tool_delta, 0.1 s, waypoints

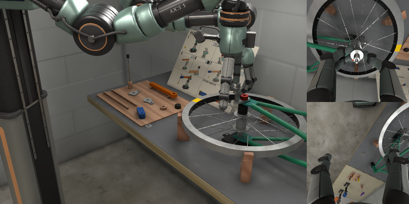R 162 302 678, 0 100 0, 32 0 95, 126, tips 0 -75 146, 12 74 147, -12 74 147. L 268 438 991, 0 100 0, -68 0 73, 21, tips 0 19 145, 12 -19 146, -12 -19 146. Base. Camera 1461, -1 44 90, 100 2 0

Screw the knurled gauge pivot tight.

R500501500500500500500 L498499500500500582486t500488495i500508497m500509497 B500500500
